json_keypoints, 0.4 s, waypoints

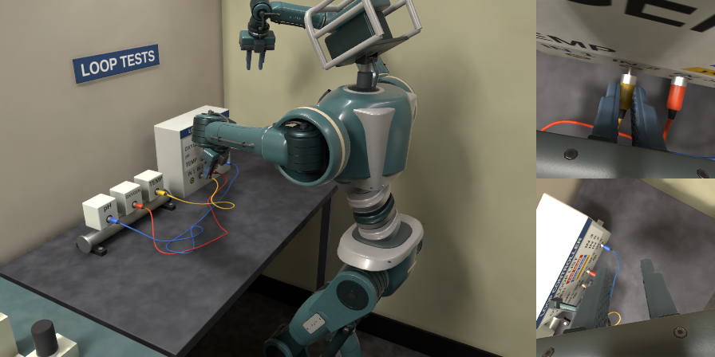R 524 -186 1232, 32 -25 -91, -64 -76 -1, 30. L 601 -15 863, 40 5 -92, 14 -99 0, 12. Base. Camera -452 1035 1524, 54 -73 -42, -80 -60 2
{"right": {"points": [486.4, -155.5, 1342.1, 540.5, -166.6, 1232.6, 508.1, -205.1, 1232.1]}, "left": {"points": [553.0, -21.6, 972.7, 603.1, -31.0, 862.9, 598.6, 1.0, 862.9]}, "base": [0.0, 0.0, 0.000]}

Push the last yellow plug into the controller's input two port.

{"right": {"points": [486.2, -155.3, 1341.9, 540.8, -166.5, 1232.7, 508.5, -205.2, 1232.1]}, "left": {"points": [565.4, -19.0, 973.2, 618.1, -22.5, 864.9, 615.4, -2.3, 864.9]}, "base": [-0.3, -0.1, 0.000]}
